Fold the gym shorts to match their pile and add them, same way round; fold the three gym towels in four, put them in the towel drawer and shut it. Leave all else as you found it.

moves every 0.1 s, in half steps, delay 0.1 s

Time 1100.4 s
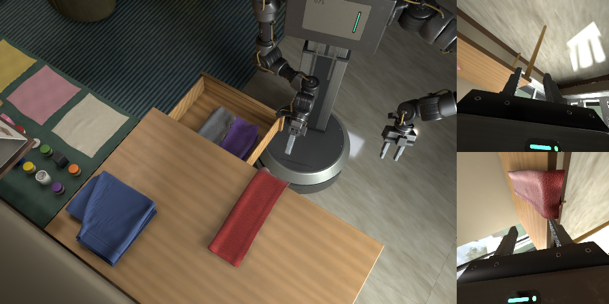C563 R550899454467541415513591538065e533876558 L646888442480587454598515487044e719797459

hold
hold
hold
hold
hold
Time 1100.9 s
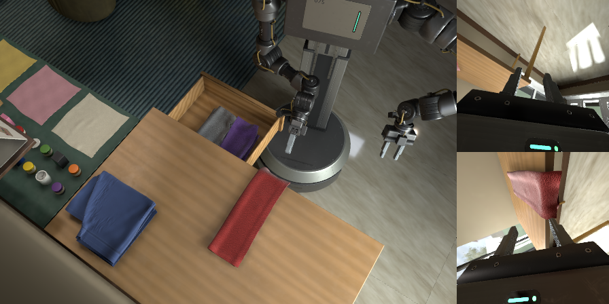C563 R550899454467541415513591539065e533876559 L646888442480587455598515487044e719797460

R498508501
R496520495500500500505
R495534491
R495540491498500501509
R493548492
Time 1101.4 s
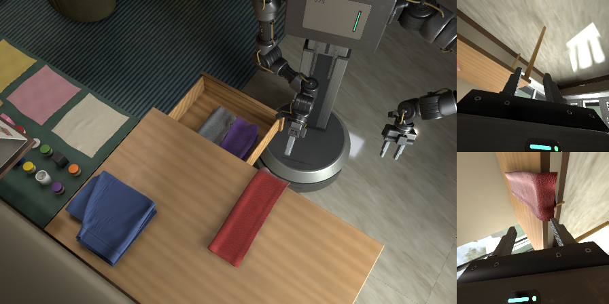C563 R549906453467540415513591538076e533876558 L646889442480587455598515487044e719797460

R493552490498500501505
R493556490499500502500
R493554490499500502504
R495550489498500501500
R495544491498500501503
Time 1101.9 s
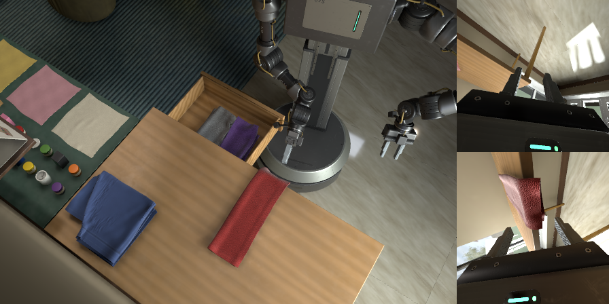C563 R547919450466538414512592536085e534876555 L646888442480587455598515487044e719797460

R494536493
R497526497500500500500
R499514498
hold
hold
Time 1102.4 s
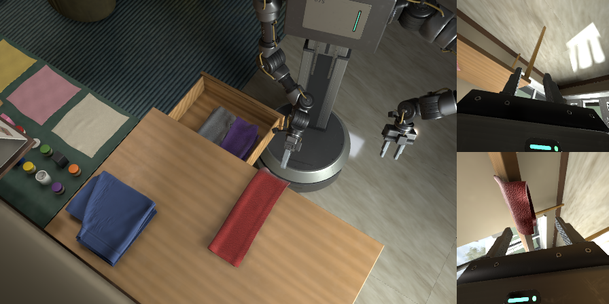C563 R547925449466538414512593536088e536875553 L646888442480587455598515487044e719797460

hold
R497500497
R493500492500500500504
R489502484
R488502481500500500507
R485502477
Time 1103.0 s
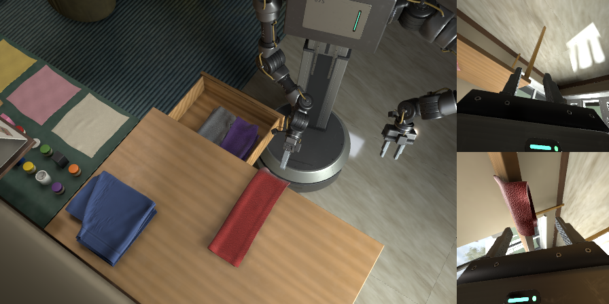C563 R545926446466538414512593536095e535875551 L646888442480587455598515487044e719797460

R484502475500500500504
R482502474
R484500473
R484500473
R482500474
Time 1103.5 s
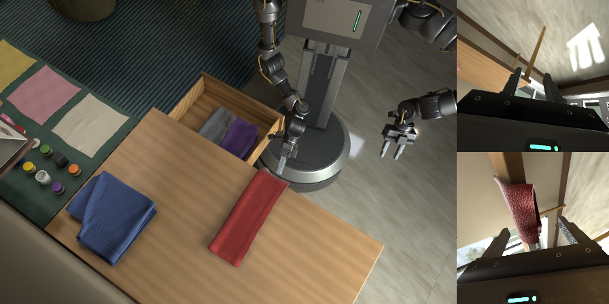C563 R541926439466538414512593536099e534874546 L646888442480587455598515487044e719797460

R479498471
R478500469
R480498468
R481498472
R486498479
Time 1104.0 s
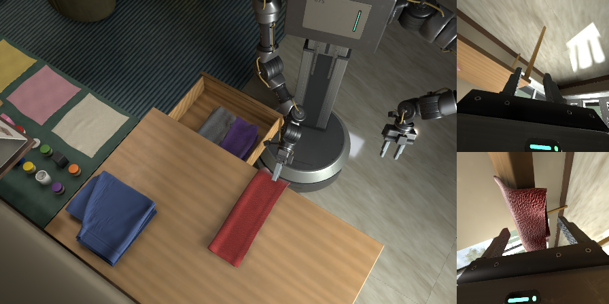C563 R536926432466537414512593536099e532873540 L646888442480587455598515487044e719797460

R492498488500500500488
R501490502
R506480513500500500477
R509478518502500499500
R509478518503500497464e486504515
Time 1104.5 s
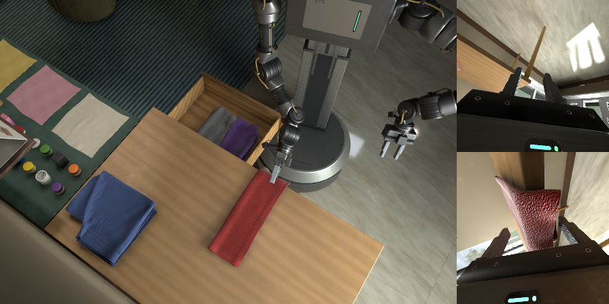C563 R536923432466538414512592536099e531873541 L646888442480587455598515487044e719797460

R509474516e483504513
R506474513503500497463
R505476511
R505478509502500499488
R502484508502500499500
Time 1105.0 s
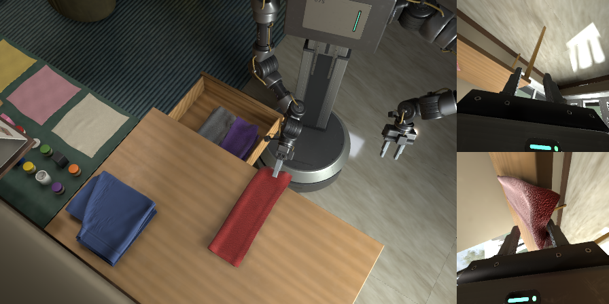C563 R537917435467541415514591539050e527874545 L646888442480587455598515487044e719797460

R501486502
hold
R500496500
hold
hold
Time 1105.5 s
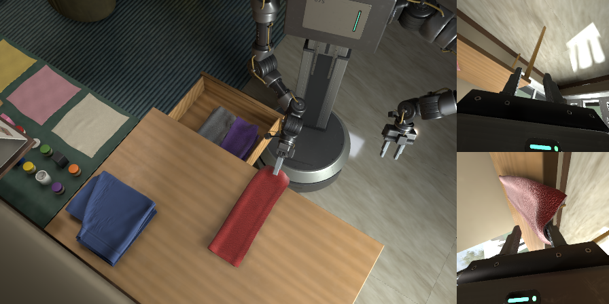C563 R538914436467542415514591539050e527874545 L646888442480587455598515487044e719797460

R500500500
hold
hold
hold
hold
R501504502502500499492
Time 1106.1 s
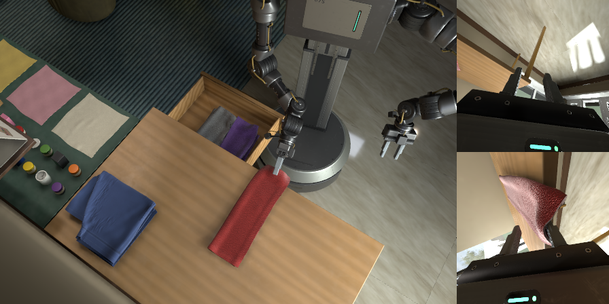C563 R538915436467542415514591539050e527874545 L646888442480587455598515487044e719797460

R501508504502500499484
R501508504
R501508504500500500484
R501508504
R501508504500500500492
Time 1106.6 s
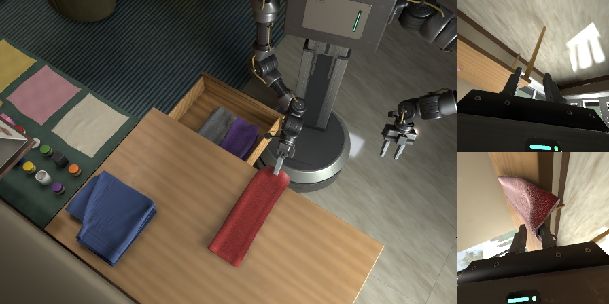C563 R538917437467542416514591540026e527874546 L646888442480587455598515487044e719797460

R501508504
R501510504500500500493
R501508504
R501506504500500500497
R501504504
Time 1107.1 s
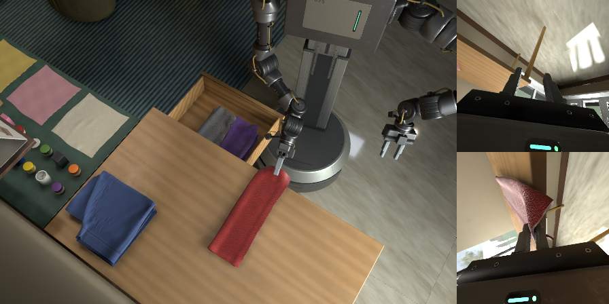C563 R538919438467542416514591540008e528874546 L646888442480587455598515487044e719797460

R501504502
hold
hold
hold
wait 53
R498494499503500497500
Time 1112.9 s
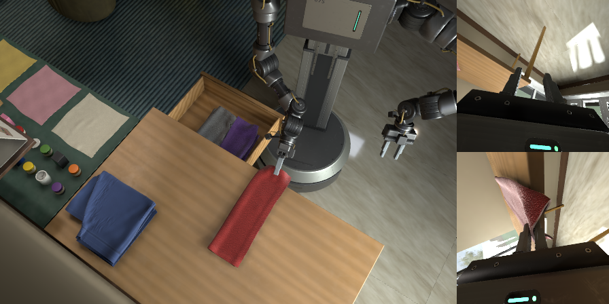C563 R539919438467542416514591540008e528874546 L646888442480587455598515487044e719797460

R497484497507500494500
R494474493512500492500
R494468493518500489500
R493466492521500486500
R495466491523500485500
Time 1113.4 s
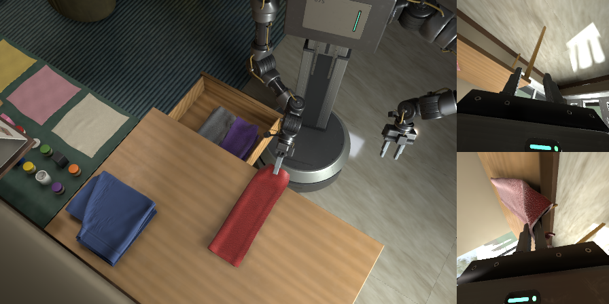C563 R537913436471555422522583550008e525874545 L646888442480587455598515487044e719797460

R496468493523500485500
R496470495523500485500
R496470495523500485500
R496472495525500484500
R497472497525500484500
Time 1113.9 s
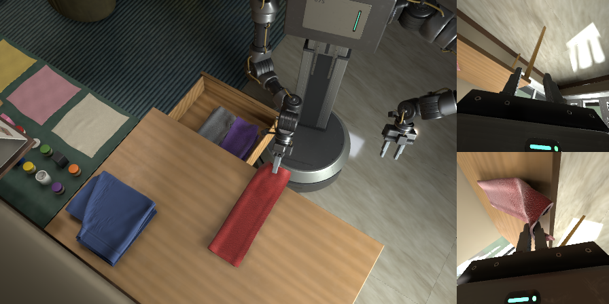C563 R536905435480573435532567566008e523872539 L646888442480587455598515487044e719797460

R497472497523500485500
R499472496523500485500
R496474495523500485500
R499476496523500487500
R499478498519500488500
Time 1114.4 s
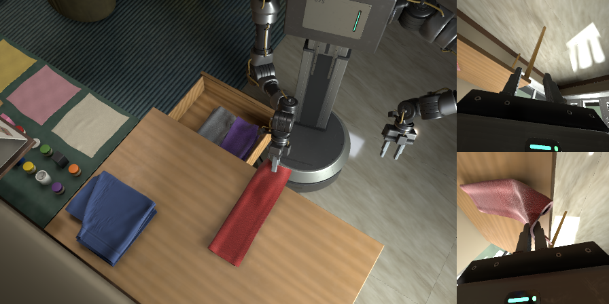C563 R536898434491587452540548578008e525869530 L646888442480587455598515487044e719797460

R498482499516500489500
R498488501510500493500
R500494500507500496500
hold
hold
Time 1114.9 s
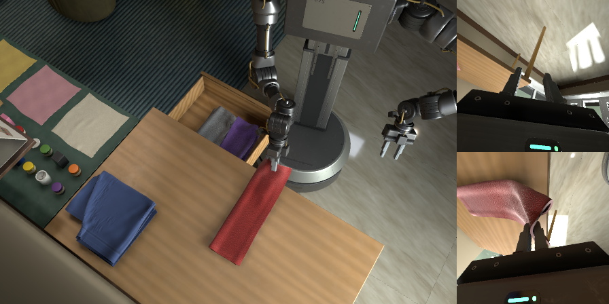C563 R536895433496591460542538582008e526867526 L646888442480587455598515487044e719797460

hold
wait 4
Re493506512
hold
Re494506514
hold
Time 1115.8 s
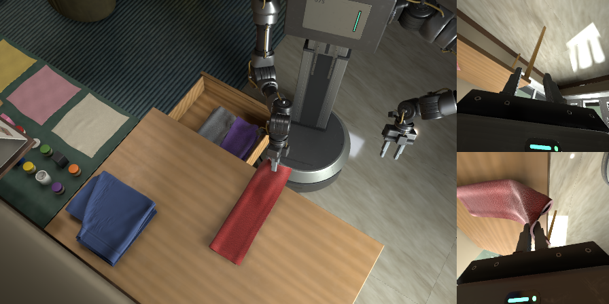C563 R535895433496591460542538582008e525868528 L646888442480587455598515487044e719797460

hold
hold
hold
hold
hold
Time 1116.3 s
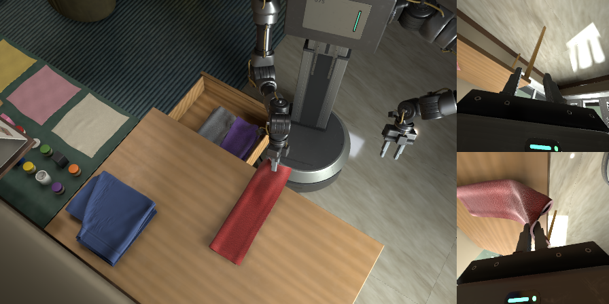C563 R536895433496591460542538582008e525868528 L646888442480587455598515487044e719797460

Re500496494
hold
Re499492484
Re496490478
Re495484468
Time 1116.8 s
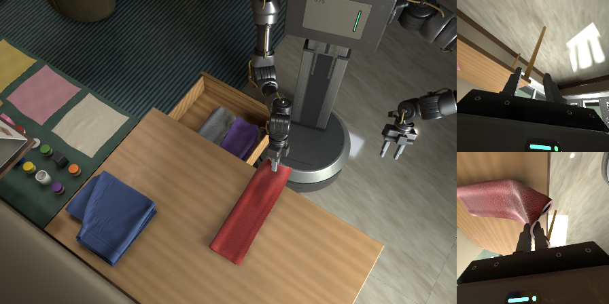C563 R536895433496591460542538582008e526868528 L646888442480587455598515487044e719797460

Re492480459
Re491474448
Re486468437
Re480460425
Re473452414
Re472450412
Re472450410
Re472450410
Re472450410
Re472450410
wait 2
R500500500497500503500
R500502500493500504500
R498504501490500507500
R498504501486500508500
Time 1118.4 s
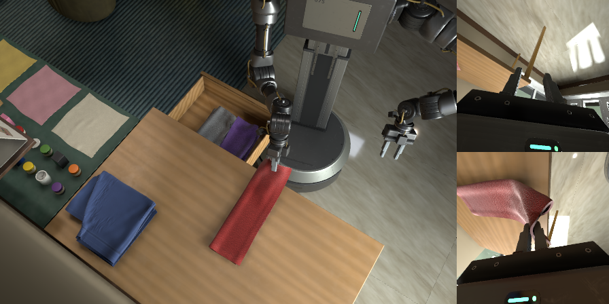C563 R536896433494590457542542581008e523868529 L646888442480587455598515487044e719797460

R498504501482500511500
R500504500482500511500
R500504500482500511500
R500504500484500509500
R500504500487500506500
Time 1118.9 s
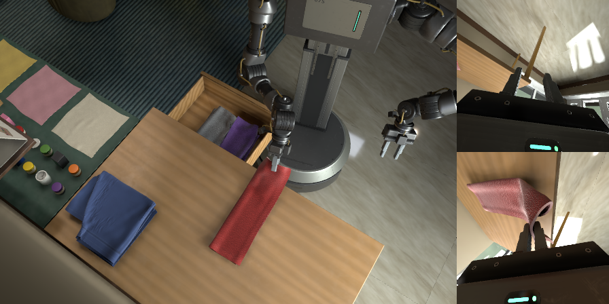C563 R535897433485582444537557573008e511868531 L646888442480587455598515487044e719797460

R501502502491500505500
hold
R500500500
hold
hold
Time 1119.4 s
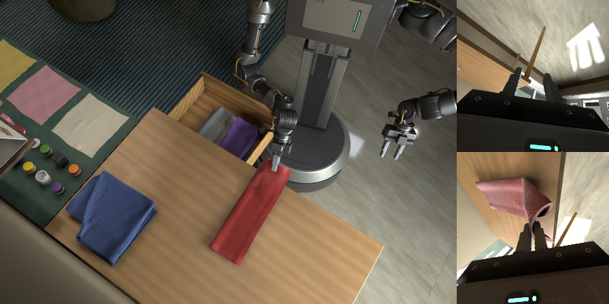C563 R535897433483578440535562570008e508867531 L646888442480587455598515487044e719797460

hold
hold
Re478492496
Re460484491
Re453480489
Re459482489
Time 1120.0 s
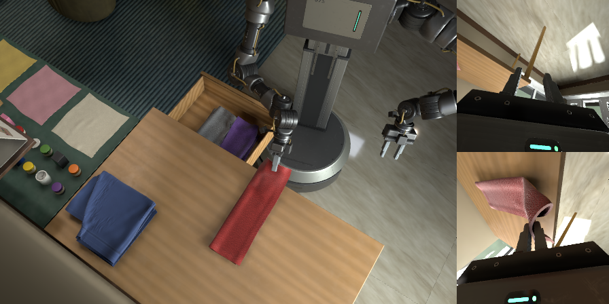C563 R535898433482578440535562570008e502864529 L646888442480587455598515487044e719797460

Re465482487
Re471482486
Re475482484
Re478480481
Re481478476
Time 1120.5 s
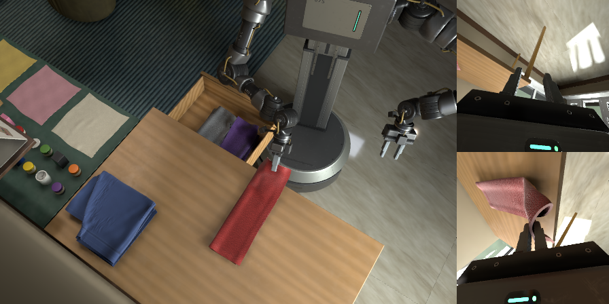C563 R535898434482578440535562570008e494859525 L646888442480587455598515487044e719797460

R500500500e482476474
Re485474469
Re486472467
Re486466460
Re487460456
